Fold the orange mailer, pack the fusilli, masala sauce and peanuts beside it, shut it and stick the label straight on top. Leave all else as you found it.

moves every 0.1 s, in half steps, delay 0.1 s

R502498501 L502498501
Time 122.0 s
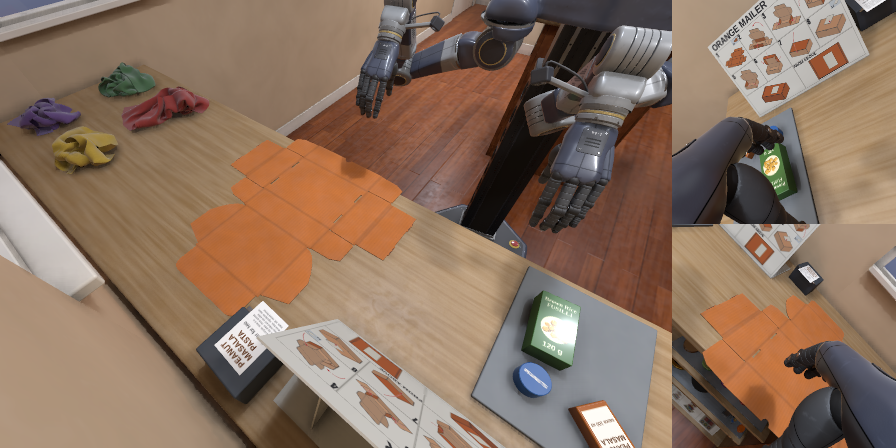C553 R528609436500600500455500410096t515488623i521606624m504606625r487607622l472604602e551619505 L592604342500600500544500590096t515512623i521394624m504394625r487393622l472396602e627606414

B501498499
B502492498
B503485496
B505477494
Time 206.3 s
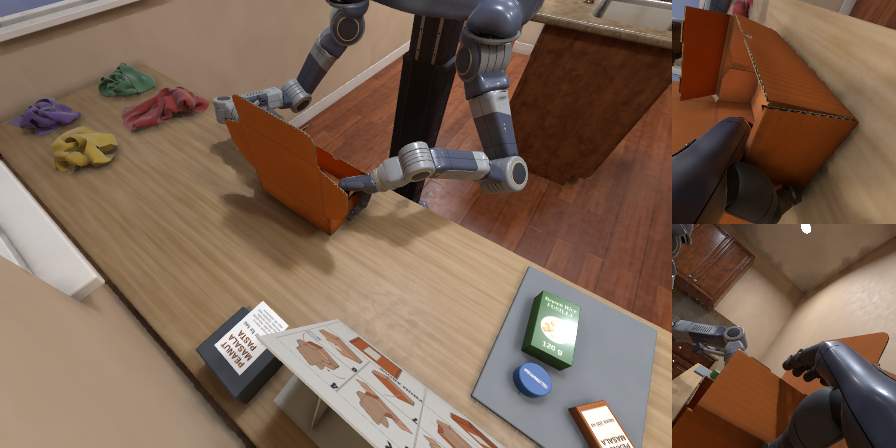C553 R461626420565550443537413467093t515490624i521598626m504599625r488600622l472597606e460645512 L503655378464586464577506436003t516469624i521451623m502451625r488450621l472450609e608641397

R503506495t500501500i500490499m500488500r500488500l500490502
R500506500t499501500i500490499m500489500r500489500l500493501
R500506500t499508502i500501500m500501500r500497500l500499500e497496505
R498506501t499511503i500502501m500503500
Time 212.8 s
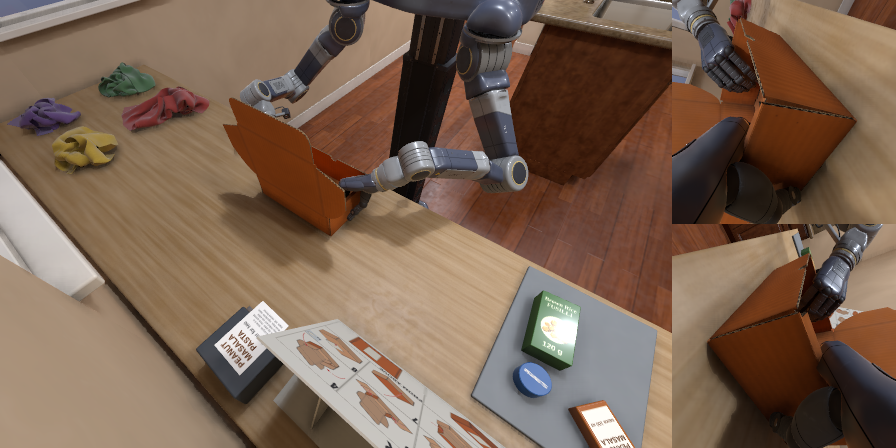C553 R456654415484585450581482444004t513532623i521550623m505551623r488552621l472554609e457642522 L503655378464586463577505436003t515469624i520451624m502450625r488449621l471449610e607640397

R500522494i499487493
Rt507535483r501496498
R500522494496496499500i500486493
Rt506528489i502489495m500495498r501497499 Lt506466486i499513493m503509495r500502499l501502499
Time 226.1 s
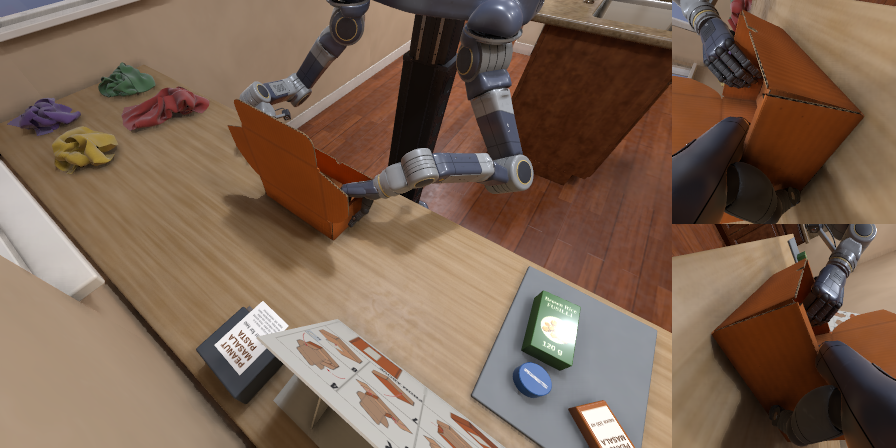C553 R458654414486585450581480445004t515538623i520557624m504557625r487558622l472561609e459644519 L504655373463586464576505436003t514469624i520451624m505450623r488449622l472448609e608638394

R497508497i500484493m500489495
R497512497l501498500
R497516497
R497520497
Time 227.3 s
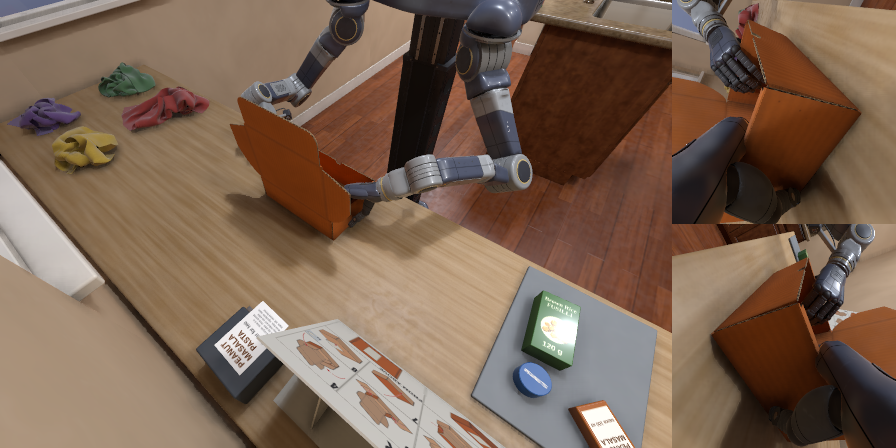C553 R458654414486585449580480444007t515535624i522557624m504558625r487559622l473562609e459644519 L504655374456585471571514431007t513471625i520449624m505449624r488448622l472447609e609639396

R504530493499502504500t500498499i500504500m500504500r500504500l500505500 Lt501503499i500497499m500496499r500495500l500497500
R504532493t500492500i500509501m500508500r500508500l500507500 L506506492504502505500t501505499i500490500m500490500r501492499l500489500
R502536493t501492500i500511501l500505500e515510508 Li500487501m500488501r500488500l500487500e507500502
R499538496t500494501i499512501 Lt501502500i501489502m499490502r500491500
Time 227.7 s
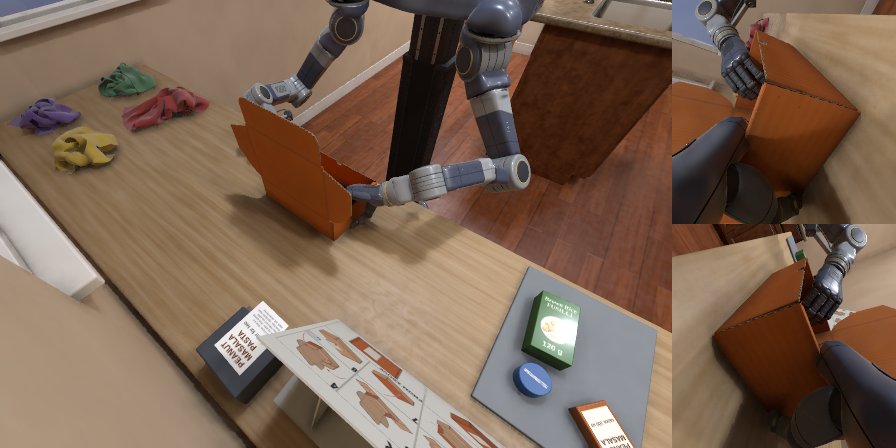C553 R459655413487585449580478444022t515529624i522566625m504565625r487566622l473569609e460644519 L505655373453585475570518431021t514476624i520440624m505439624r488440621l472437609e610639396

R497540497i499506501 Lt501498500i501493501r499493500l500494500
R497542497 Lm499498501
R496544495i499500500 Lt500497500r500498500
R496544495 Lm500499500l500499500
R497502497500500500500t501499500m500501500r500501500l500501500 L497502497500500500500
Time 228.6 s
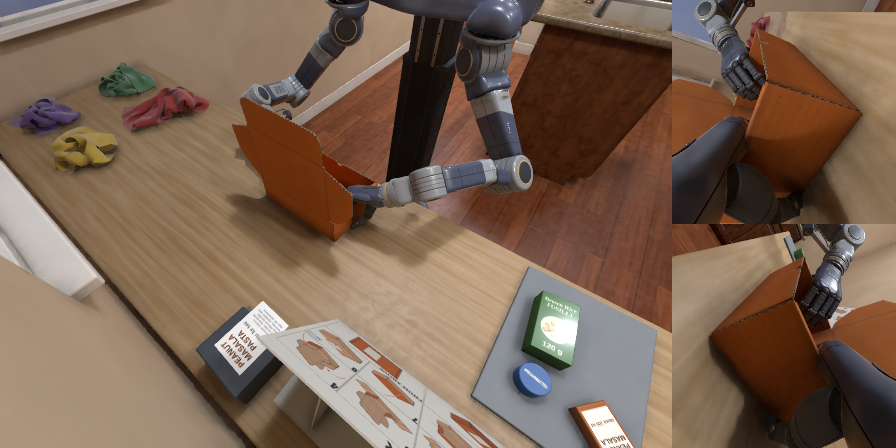C553 R459655412489587451579478443029t515526624i521572625m504568625r487569622l473570609e459644518 L505655373454585475570518431026t515474624i521434625m504433625r488433622l472431609e610639396

R502504501t500497500i500499500m500503500r500503499l500503500 Lt500500501i500497500m500497500r500497500l500497500
R504488501498500507500t500493500i500506500m500507500r500507499l500508500 L506486498501502502500t500507500i500491500m500492500r500492500l500492500
R506464498495500512500m500507500 L511464495499504502500t500509500l500492500
R506432498495502512500r500504500 L511436495t500507500r500495500
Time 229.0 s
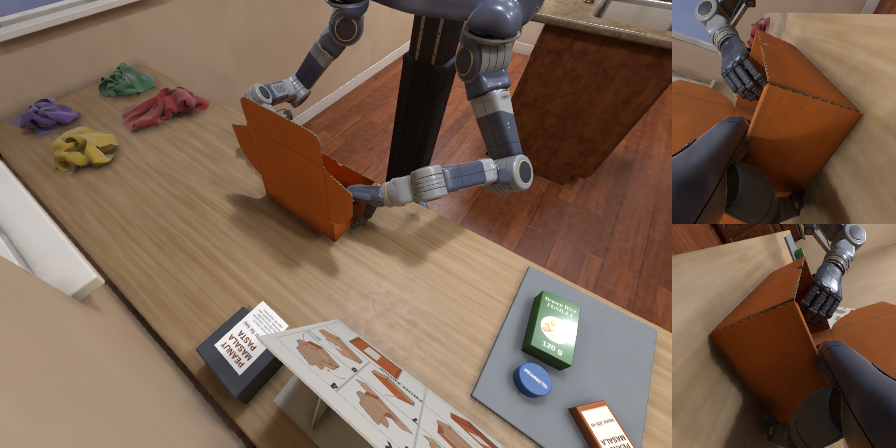C553 R459653412486586450580480443036t515521624i521573625m504572625r487573621l473575609e458643518 L505653372453585476569518430035t515478625i521428625m504428625r488427622l472425609e610638395

R503410503500504508500t500498500e452454487 L508414498500498500500t500502500m500498500e501456462
R505406515504508499500e451450490 L514406504503492497500
R506412527505516490500e463458497 L524406509509484495500
R507426538508522485500 L533420513515478495500
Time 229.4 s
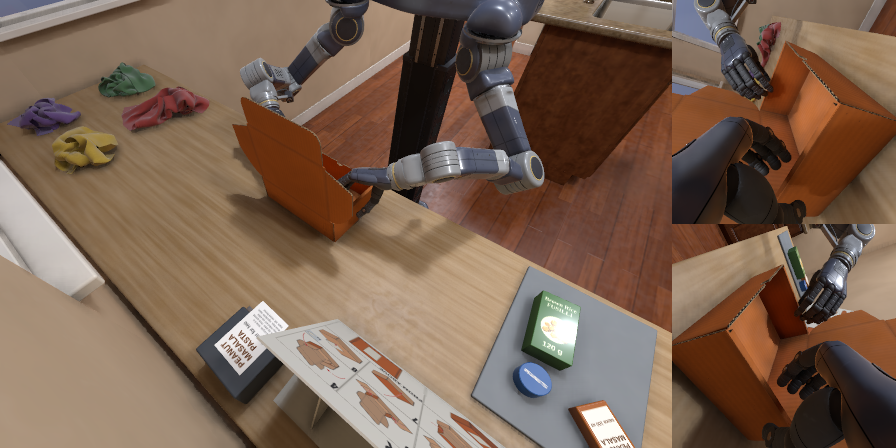C553 R460634414481586452577483439042t515519624i521575625m504575625r487575621l473578609e449634516 L508634372455586475572519433042t515482625i521425625m504425625r488425622l472422609e612628387

R509440543509526481500 L540438515519476494500
R509452543509526481500 L543452516521474494500
R508456541507526481500 L541456517522472496500
R508456541507526481500 L540456515522472496500
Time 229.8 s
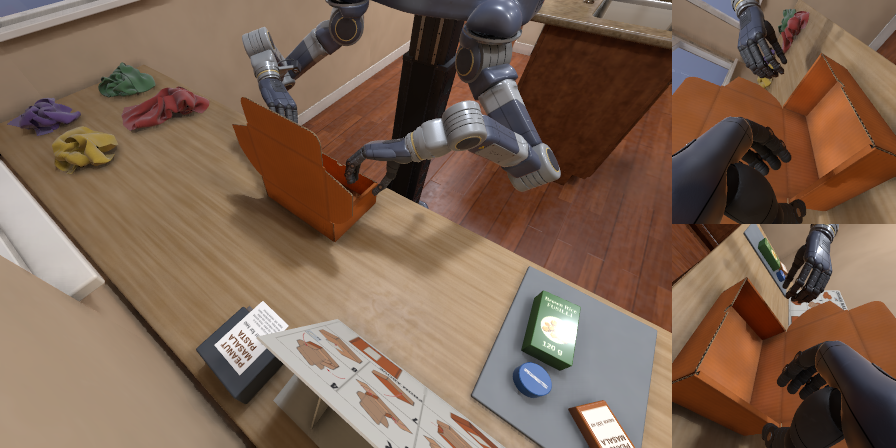C553 R461621423485591461561477424042t515519624i521575625m504575625r487575621l473578609e446630519 L517621375463591480584523452042t515482625i521425625m504425625r488425622l472422609e617623387

R507456544509526481500 L542456514522474496500
R508460541509524481500 L540458515520476496500e529472499
R507464538507524481500 L538462514519478494500
R504474528505516488500e490478514 L526474509513484496500
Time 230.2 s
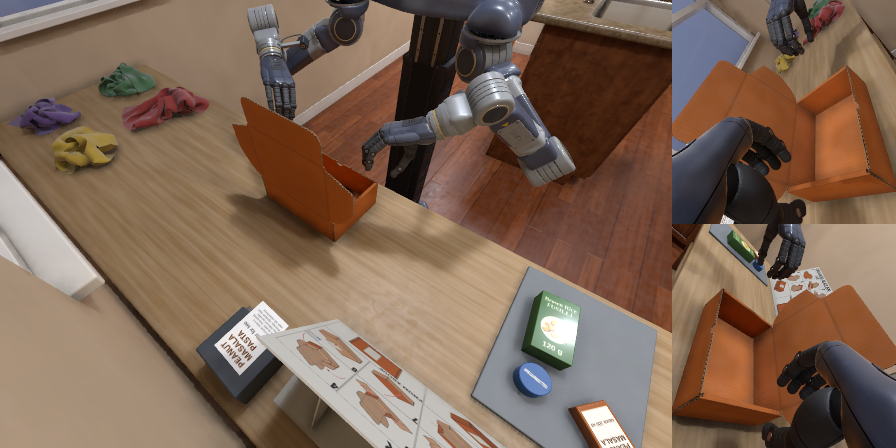C553 R463612432492594468541474413042t515519624i521575625m504575625r487575621l473578609e443625523 L526612378470595488593526473042t515482625i521425625m504425625r488425622l472422609e623618387

R503490511503506495500 L510488505
hold
hold
hold
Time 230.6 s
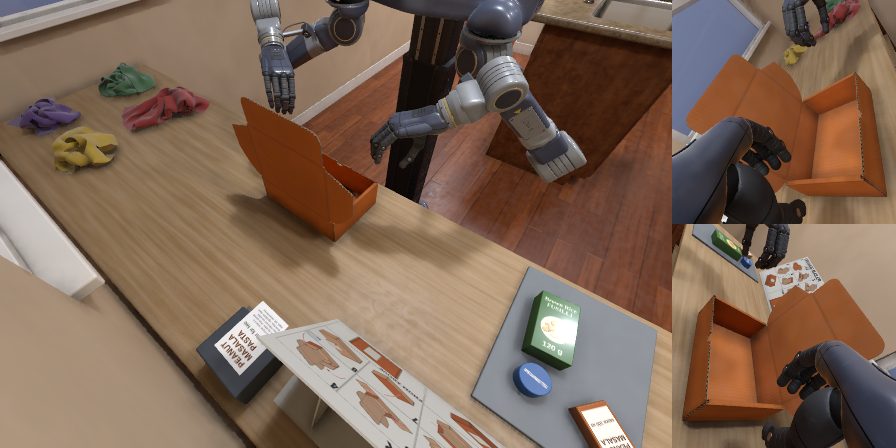C553 R464610435494595470536474410042t515519624i521575625m504575625r487575621l473578609e442623524 L528609379471595490594526479042t515482625i521425625m504425625r488425622l472422609e624617386

hold
R501498504
R502496506 L504500505
hold
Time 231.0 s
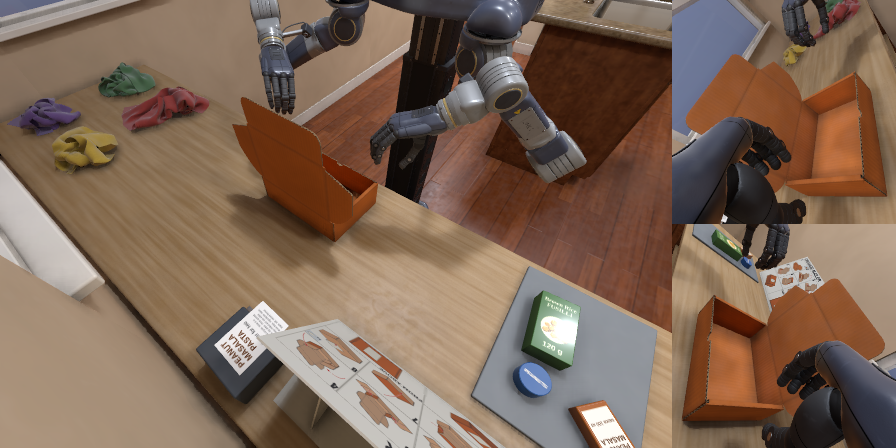C553 R464610435494595470536474410042t515519624i521575625m504575625r487575621l473578609e442623524 L528609379471595490594526479042t515482625i521425625m504425625r488425622l472422609e624617387

hold
L506500498t500501500r500499500
L525506478496502499500t500509500i500491500m500491500r500491500l500491500
L547512456491504499500t500517500i500483500m500483500r500484500l501486499
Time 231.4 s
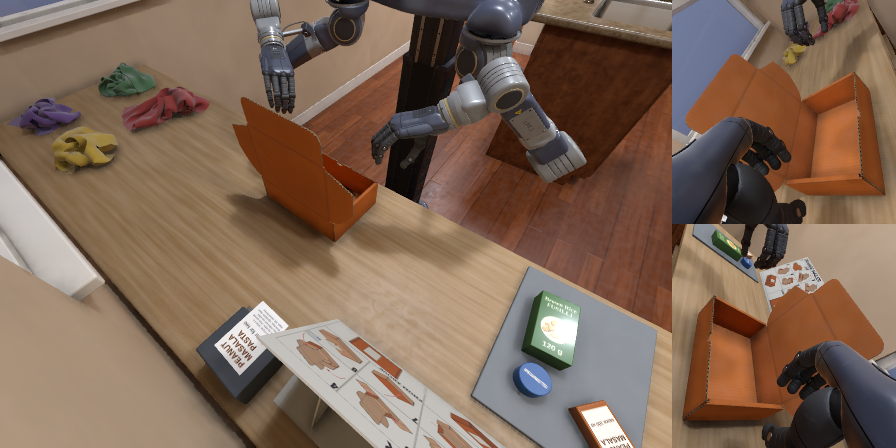C553 R464609435494595470536474410042t515519624i521575625m504575625r487575621l473578609e442623524 L531610377472595489594526478046t515484625i521423625m504423625r488422622l472420609e625618388

L565516440489506499500t500523500i500480501m500477500r500482500l500482496
L573518432489508499500r500485500e527510525
L575518429489508497500i500491500r500490500l500493497e525502522
L575518431486506496500e520500517
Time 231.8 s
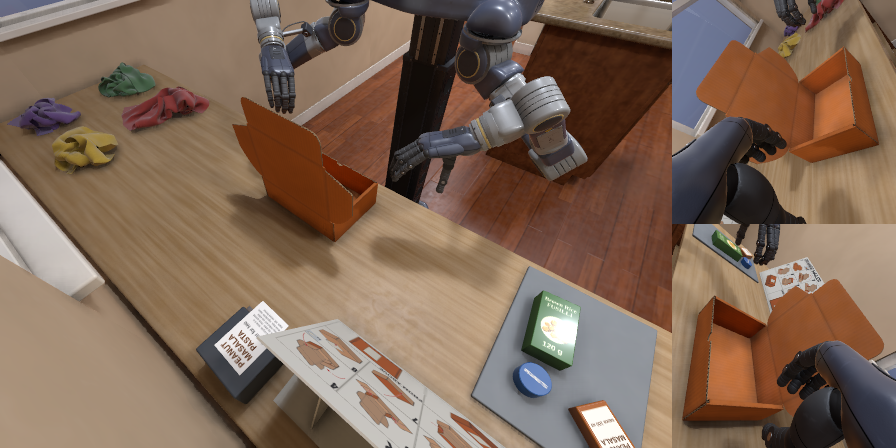C553 R464609435494595470536474410042t515519624i521575625m504575625r487575621l473578609e443623524 L546614362471594483593523471090t515506625i521402626m504401625r488402622l472402606e631620393

L573520432486506496500l500498499e516498512
L573520432489508497500e514494506
L575518429489508497500e511488501
L575518429486506496500e510484499
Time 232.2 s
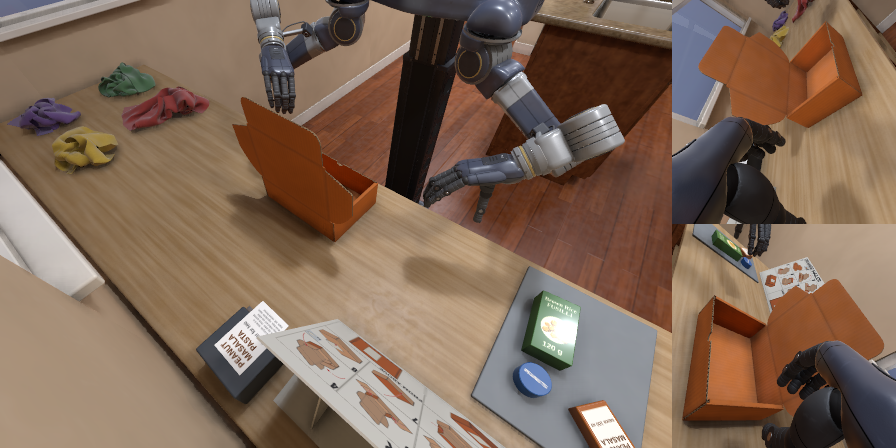C553 R464610435494595470536474410042t515519624i521575625m504575625r487575621l473578609e442623524 L560618348472593477591519464092t515507625i521399626m504400625r488400622l473400605e634620395

L575518431486506496500
R501500504 L573520432486508496500
L573520432486508496500
L573518430488506495500e501466483
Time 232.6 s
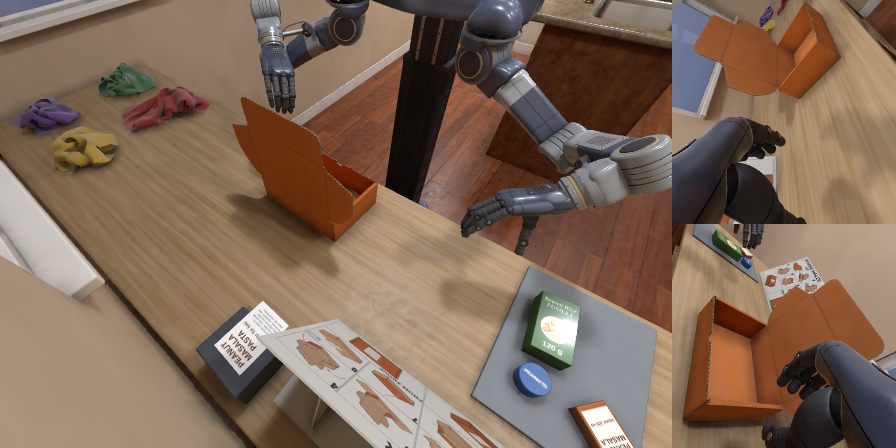C553 R464610435494595470536474410042t515519624i521575625m504575625r487575621l473578609e443623524 L578623330472591469589513457092t515507625i521399626m504400625r488400622l473400605e635616393

L573518430488506493500e500456479
L573518432486506494500
L573518432486506496500
L571518432488508495500
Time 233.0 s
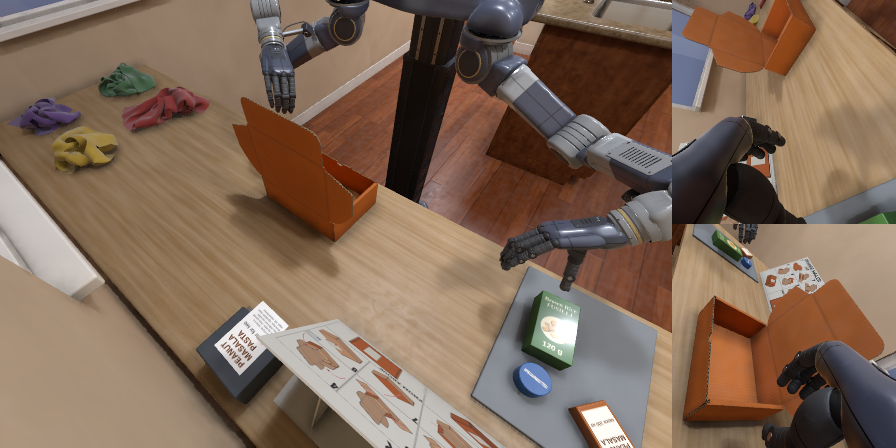C553 R464610435494595470536474410042t515519624i521575625m504575625r487575621l473578609e443623524 L594627313473589462587506452092t515507625i521399626m504400625r488400622l473400605e633606388

L562516442488506495500
L548512452490504495500
L529506472
hold
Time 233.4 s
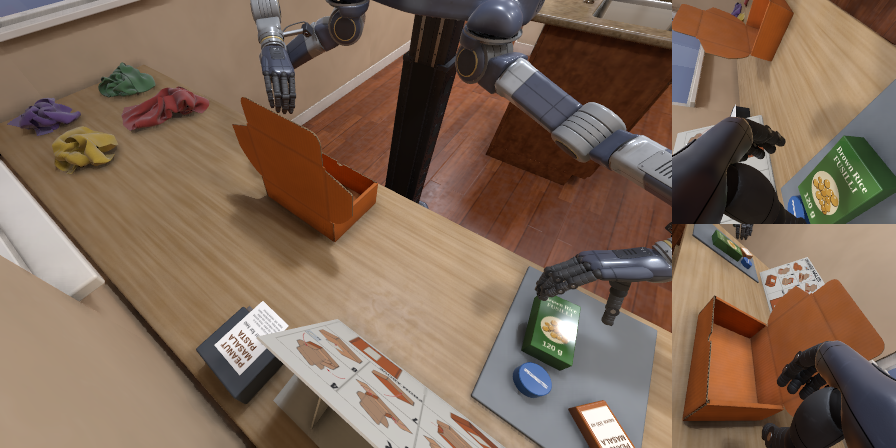C553 R464610435494595470536474410042t515519624i521575625m504575625r487575621l473578609e443623524 L605630303473587458585501448092t515507625i521399626m504400625r488400622l473400605e625594380

L502498501498500499500
hold
hold
hold
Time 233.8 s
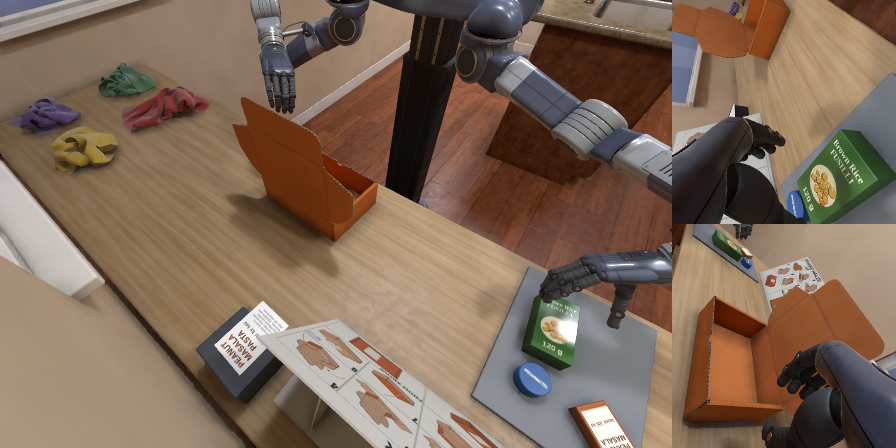C553 R464610435494595470536474410042t515519624i521575625m504575625r487575621l473578609e443623524 L606630302474587457585500448092t515507625i521399626m504400625r488400622l473400605e625594380

hold
L497498503
L495496506
hold
hold
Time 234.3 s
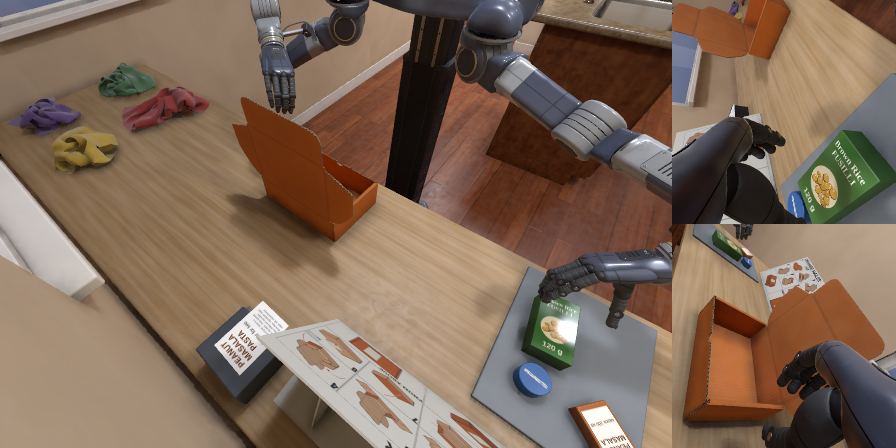C553 R464610435494595470536474410042t515519624i521575625m504575625r487575621l473578609e443623524 L605630303474587457585500448092t515507625i521399626m504400625r488400622l473400605e626595380

hold
L498528501
L498558499500502500500
L500572500
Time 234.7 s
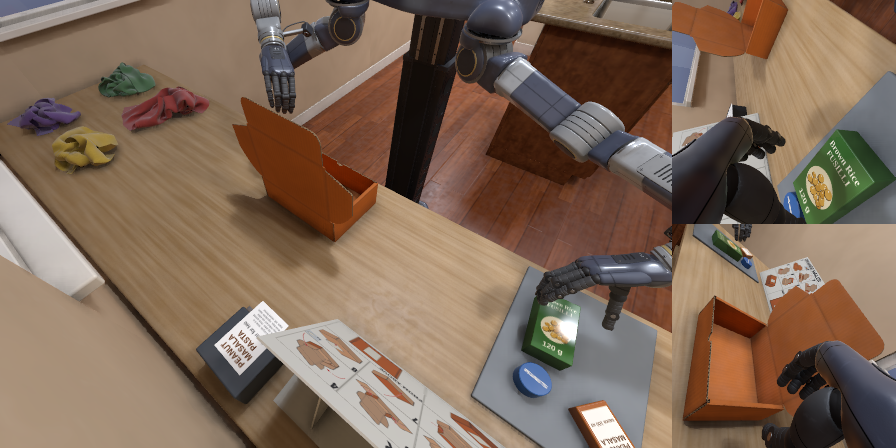C553 R464610435494595470536474410042t515519624i521575625m504575625r487575621l473578609e443623524 L605637302474587458585500448092t515507625i521399626m504400625r488400622l473400605e624597380

L501570502
L499562502
L499546504
L501524504
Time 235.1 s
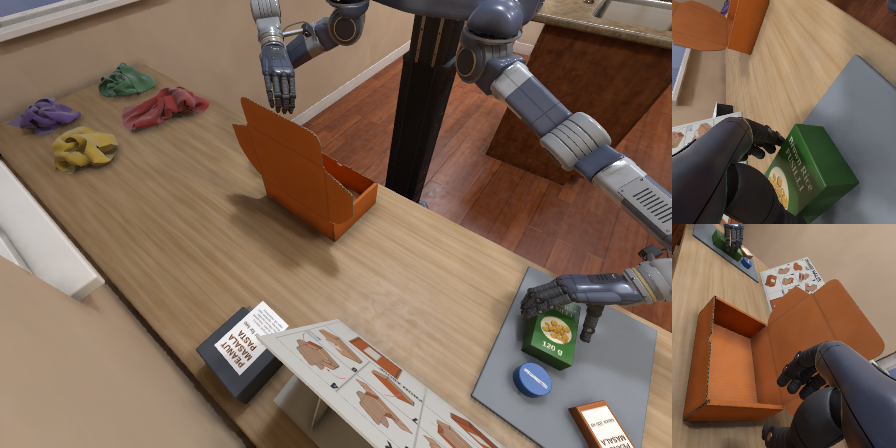C553 R464610435494595470536474410042t515519624i521575625m504575625r487575621l473578609e443623524 L605650302473587458585500447092t515507625i521399626m504400625r488400622l473400605e621601379

hold
L499498502
hold
hold
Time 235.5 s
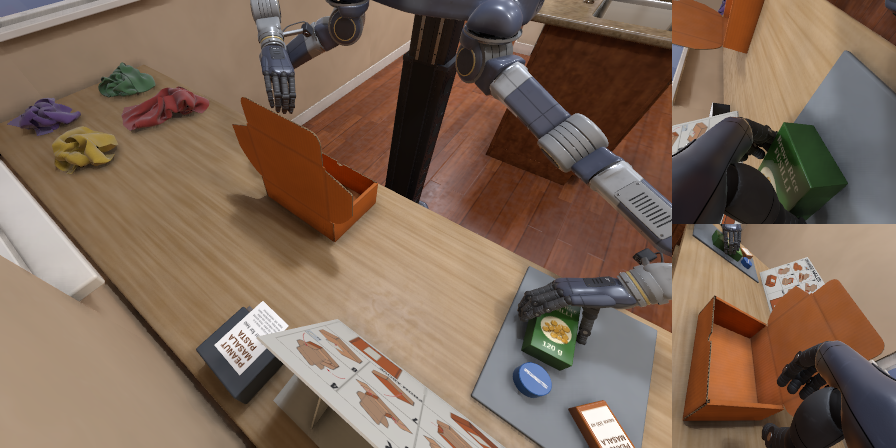C553 R464610435494595470536474410042t515519624i521575625m504575625r487575621l473578609e443623524 L605652302473587458585500447092t515507625i521399626m504400625r488400622l473400605e621601379

Lt500497500i500503500m500504500r500503500l500498499
Lt500496500i500504500m500505500r500504500l500499500
Lm500505500
Lt500497500i500503500m500505500r500504500
Lt500497500i500503500m500505500r500504500l500503501
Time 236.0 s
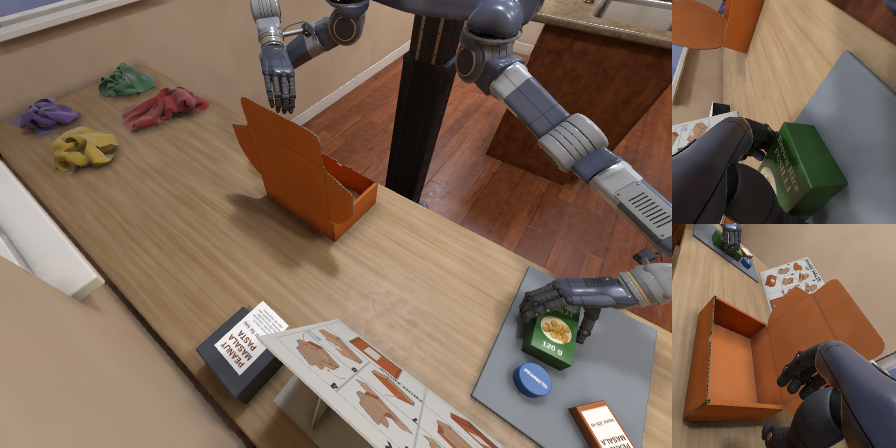C553 R464610435494595470536474410042t515519624i521575625m504575625r487575621l473578609e443623524 L605652302474587458585500447083t515503625i521403626m504405625r488403622l473399604e621601379

Lt500497500i500503500m500505500r500504500l500503502
Lt500497500i500503500m500505500r500504500l500502501
Lt500497500i500503500m500505500r500504500
Lt500497500i500503500m500505500r500504500
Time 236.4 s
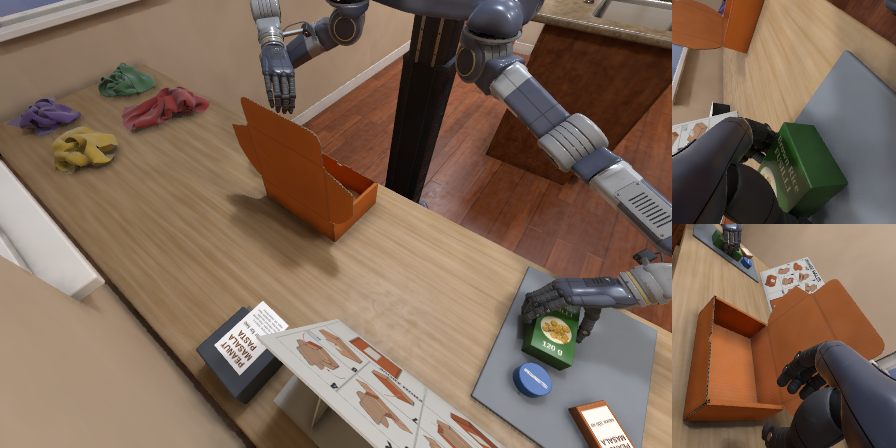C553 R464610435494595470536474410042t515519624i521575625m504575625r487575621l473578609e443623524 L605652302474587458585500447075t515499625i521407626m504411625r488408622l473402605e621601379

Lt500497500i500503500m500505500r500504500l500502501
Lt500497500i500503500m499500500r500504500
Lt500502500i500503500m500499500r500505500l500502501
Li500503500r500505500l500503501
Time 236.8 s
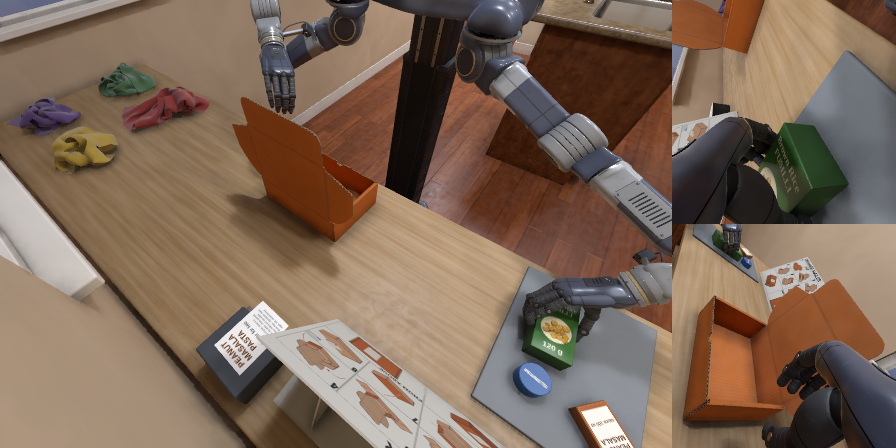C553 R464610435494595470536474410042t515519624i521575625m504575625r487575621l473578609e443623524 L605652302473587458585500447070t515497625i521412626m504413625r488414622l473404606e621601379

Li500503500r500499500l500504502
Lt500502500i500503500
Li500503500l500507502
Li500503500l500508501
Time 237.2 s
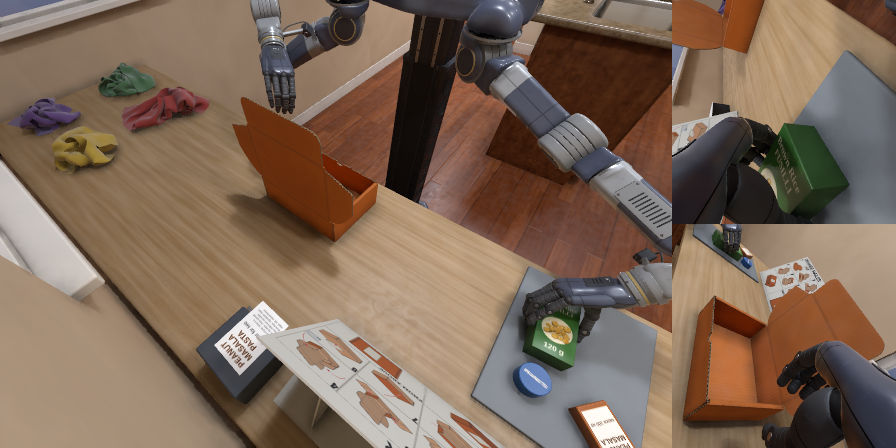C553 R464610435494595470536474410042t515519624i521575625m504575625r487575621l473578609e443623524 L605652302474587458585500447071t515500625i521415626m504413625r488413622l473409608e621601379

Lt500497500i500501500m500501500l500507501
Lt501489501i500504500m500503500r500501500
Lt501483500i500507499m500505499r500502500
R499500509 L499492504t501484500i500508499
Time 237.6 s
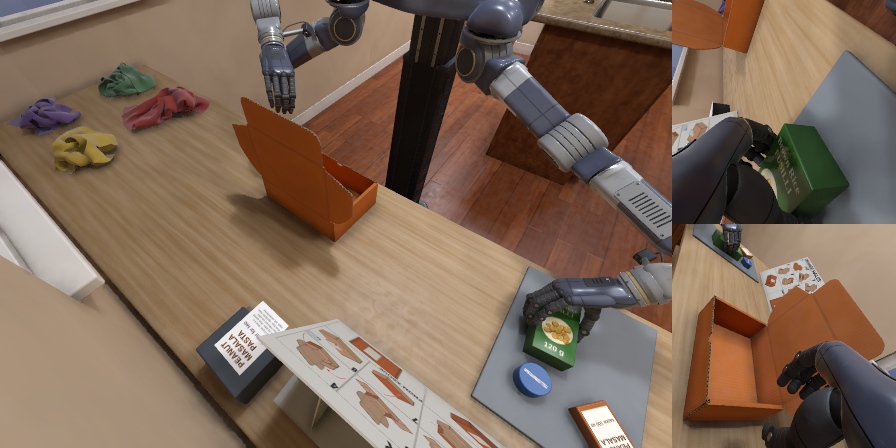C553 R464610435494595470536474410042t515519624i521575625m504575625r487575621l473578609e443623524 L605652302474587458585500447066t515496625i521415626m504415625r488414622l473416609e621601379

R491500538500506500500 L499462504t501484499i500510499m500505499r500502500l500502500
R482498570500510500500 L497428505t500485499i500512499m500507499l500503500
R481498581500510500500 L491410517r500502500e536490514
R482500577500508500500 L483414532500502500500e544502526
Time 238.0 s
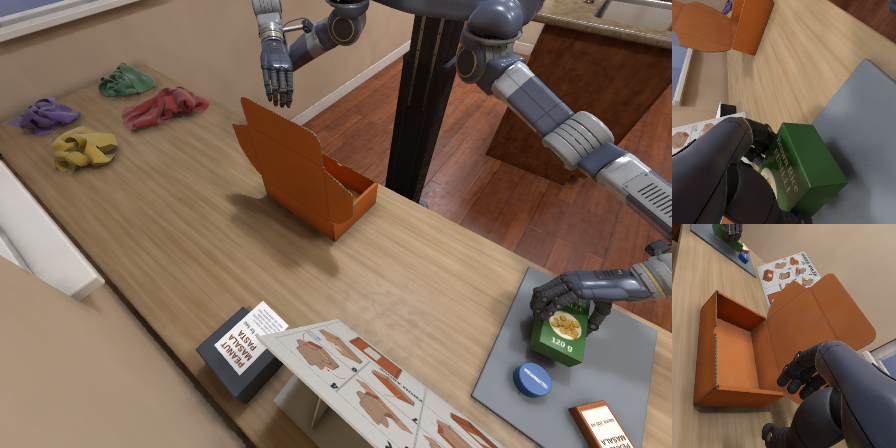C553 R461609447492595470530474408042t515519624i521575625m504575625r487575621l473578609e447627533 L604639303474587458585500447065t516496625i521416625m504416625r488415622l473419609e626600381

R487500552500506500500 L473434548t499484500i499510500m500505500e546522534
R494500521 L462454562
L456468574499502502500
L448470585499504502500
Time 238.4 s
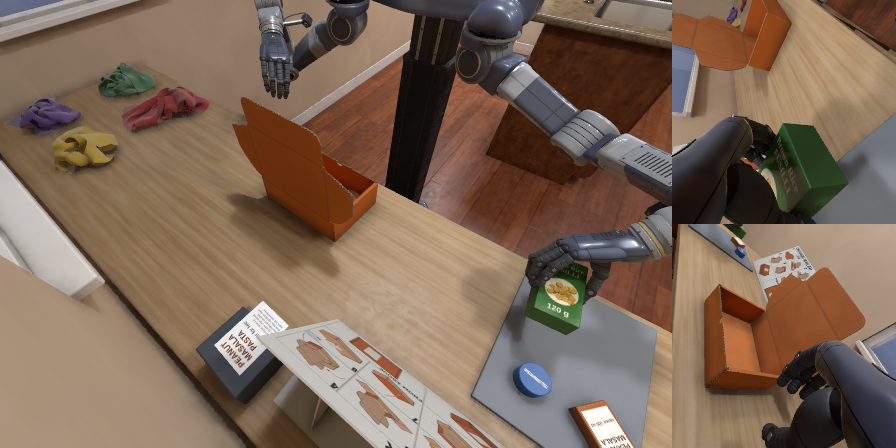C553 R459609453491595470528474408042t515519624i521575625m504575625r487575621l473578609e451629537 L597628316473587458585500447065t515496625i521416626m504416625r488415622l473419609e635608390

L444470590501504502500
L439470590501504502500e514536533
L437474588500504500500e511528528
L432478586500504500500e504526520
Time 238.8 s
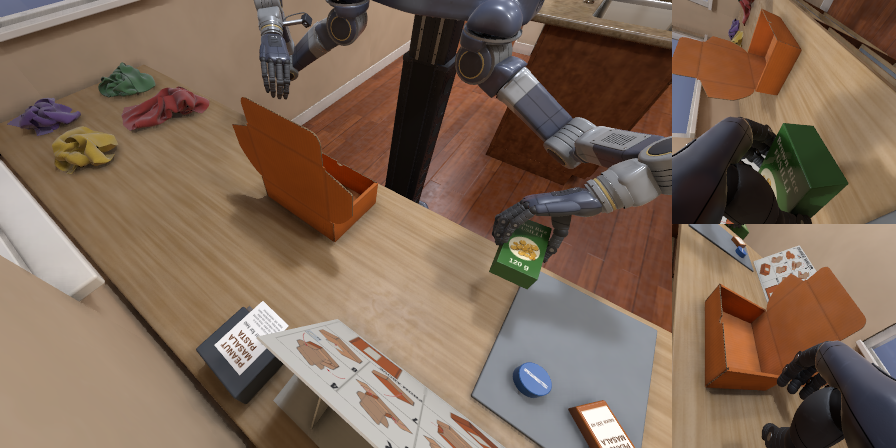C553 R459609453491595471528474408042t515519624i521575625m504575625r487575621l473578609e451629537 L584622335473587458583499445065t515496625i521416626m504416625r488415622l473419609e639617398

L429480582501504502500e498524513
L426482579e492520507
L421486576501504502500e487518500
R501500504 L418490575e483514493
